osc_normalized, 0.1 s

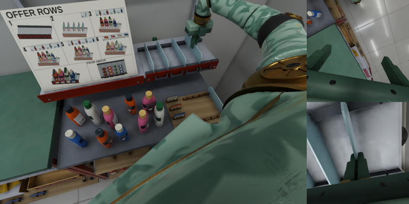R 428 -610 1035, 4 -3 -100, -44 -90 1, 3. L 325 379 1350, 1 1 -100, -43 90 0, 110. Base. Head -41 56. Camera 91 -47 1455, 42 -36 -83, -66 -75 0

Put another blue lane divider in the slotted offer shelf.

[0.002, -0.001, -0.015, 0.009, 0.011, 0.000, 0.99, 0.000, 0.000, 0.000, 0.000, 0.000, 0.000, -1.00, 0.000, 0.000, 0.000, 0.000, 0.000]
